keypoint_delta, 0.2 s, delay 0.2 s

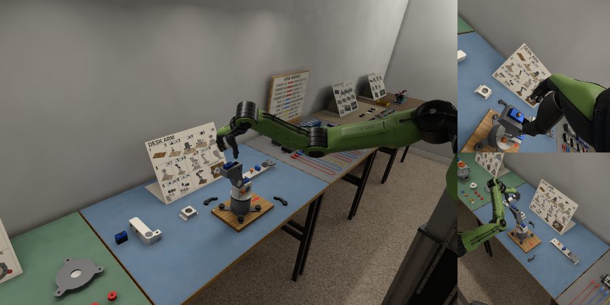R 31 481 930, 18 96 20, -65 -3 76, 55, tips 15 12 125, 24 82 126, 6 82 125, -10 40 66. Base. Camera 826, 3 46 89, 100 -6 0

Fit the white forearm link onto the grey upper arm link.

R503499501502500497496500503t500500500i500500500m500500500r500500500 B515500496
